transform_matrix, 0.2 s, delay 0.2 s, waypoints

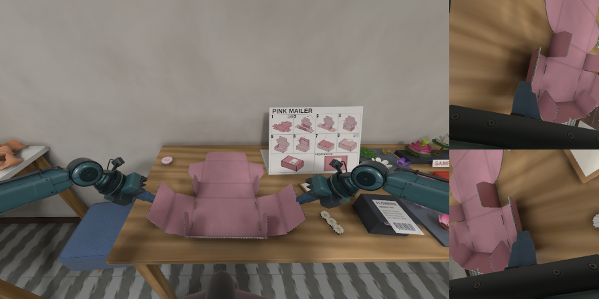R 456 -256 96, 29 45 -84, -3 -88 -48, 0. L 470 233 96, 25 -48 -84, -2 -87 49, 0. Base. Camera 116 -1 559, 80 -1 -60, -2 -100 0
right matrix: 0.956 -0.027 0.292 0.456 -0.163 -0.877 0.452 -0.256 0.244 -0.480 -0.843 0.096; gripper: 0.000
left matrix: 0.968 -0.023 0.251 0.470 0.102 -0.873 -0.476 0.233 0.230 0.486 -0.843 0.096; gripper: 0.000
base: 0.000 0.000 0.000

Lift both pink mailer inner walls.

right matrix: 0.977 -0.025 0.213 0.458 -0.106 -0.920 0.377 -0.216 0.186 -0.391 -0.902 0.126
left matrix: 0.984 -0.031 0.178 0.468 0.042 -0.919 -0.393 0.195 0.175 0.394 -0.902 0.126
